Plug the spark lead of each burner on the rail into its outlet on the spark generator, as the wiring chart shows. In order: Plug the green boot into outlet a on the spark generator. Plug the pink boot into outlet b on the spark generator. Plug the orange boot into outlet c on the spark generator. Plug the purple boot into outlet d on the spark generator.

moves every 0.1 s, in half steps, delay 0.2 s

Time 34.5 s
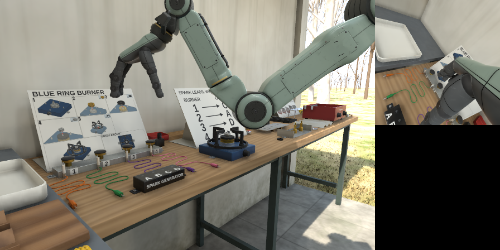C509 R463506424500600500402500522115t519487648i527625649m505626650r484626645e544518420

hold
Rm500498500
Ri497500500m500477498r500488501
Ri495500500m501448482r500451492
Ri493500499m502437455r502430465
Rm502455450r503442438
Rm502482466r503475446
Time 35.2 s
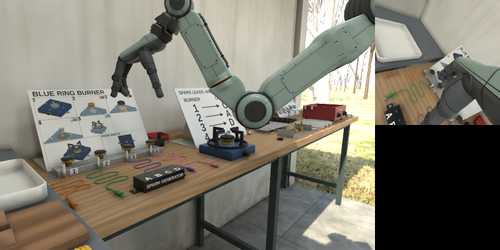C509 R463506424500600500402500522098t519487648i523624649m506583639r483590642e544518420

Rr501496472
Rm500499493r500500492
Rm500499494
Rm500500496 B504500500
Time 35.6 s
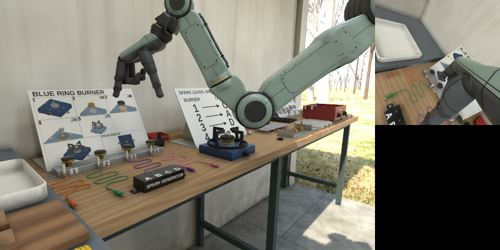C509 R463506424500600500402500522081t520487647i520621650m508553595r486549581e544518420

B513500501
B520500501
B517500501
hold
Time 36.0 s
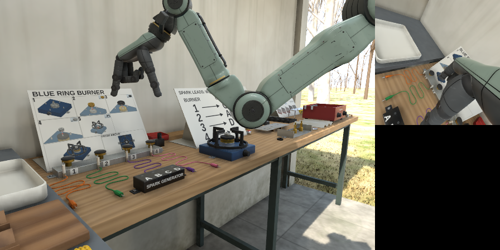C509 R460506424500600500402500522081t520487647i520621650m508553590r487548580e542518421

hold
hold
hold
hold
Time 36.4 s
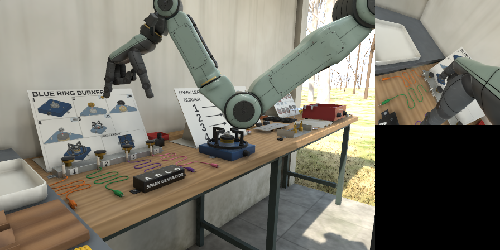C509 R456506425500600500402500522081t520487647i520621650m508553590r487548580e537518422

hold
hold
hold
R499504483496486499500t500503501i500498500
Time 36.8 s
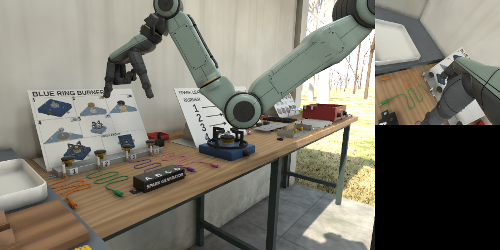C509 R456507425500600500402500522081t520487647i520621650m508553590r487548580e538518421

R492516468490470496500t500506501i500495500
R490528464487466496500t500509501i500493500
R492538465486466495500t500510500i500495498
R494548465486466495500t500510500i500496498
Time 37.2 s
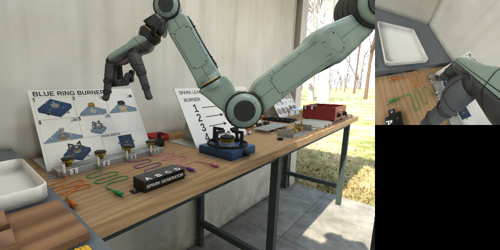C509 R455508420502600496400502507072t520492649i520613652m508553590r487548580e538518422

R496558466487466496500t500510500i500496499
R494570468487466496500t500510500i500493500
R493576469484466496500t500509497i500490496
R495580470484466496500t500510491i500490490
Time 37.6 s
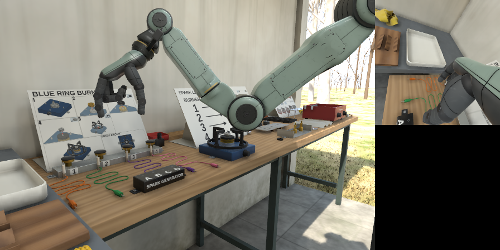C509 R454520412508599488402506481056t520505649i520607650m508553590r487548580e540520425

R496582475487466496500t501511484i501491485
R496584478487466496500t501508486i502492485
R495588479487468496500t502506489i502491491
R498588482487468496500t501506495i501491497
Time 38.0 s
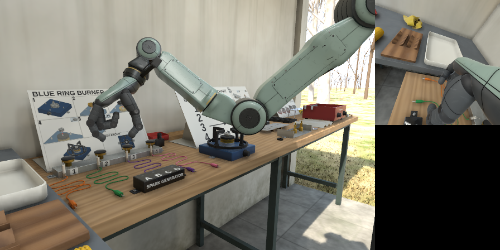C509 R453537405516597481411506455034t521520636i521593637m508553590r487548580e543523426

R499584486487468496500t501508497
R498572490487470496500t500509499i501495500
R497558494489474498500i500495500
R499544499493482499500t500501500i500497500
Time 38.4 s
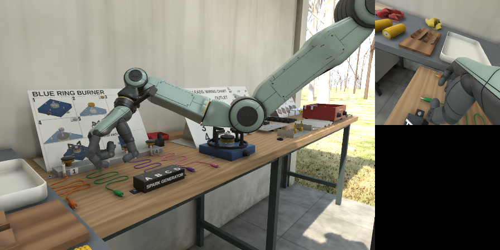C509 R453555401524594477425503434021t522528629i523583631m508553590r487548580e542522428

R500528500494488500500t501500500
R501514499t500501500
Rt500499500i500498499
Rt500502499i501495498m500500498r500500498
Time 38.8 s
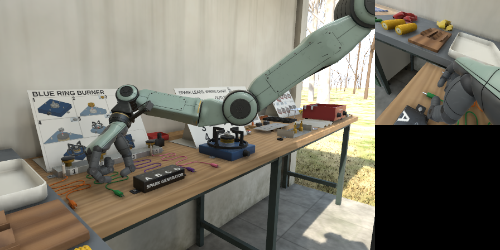C509 R452564401529592475435500424015t522532629i523579631m508553590r487548580e538517430

Rt500501500i500499500m500499500r500501500
R500504500t500503499i500499499m500500499r500500499
R501520493495498493500t500501501i500502501m500500501r500500501
R502536486490498488500
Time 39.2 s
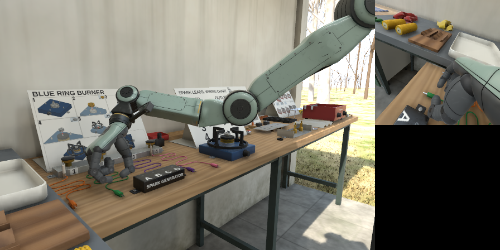C509 R453564400528593475434500425012t522533628i523577630m508552589r487549579e538517430

R500536489491498489500
R500530497495500493500
R500520500
R501514501
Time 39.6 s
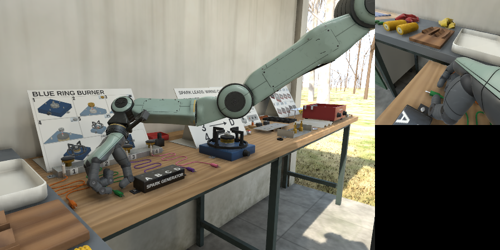C509 R453571398536589471436501423011t523535629i524578631m508552589r487548580e534512430

hold
R500502500t500499500
hold
Rt499499500
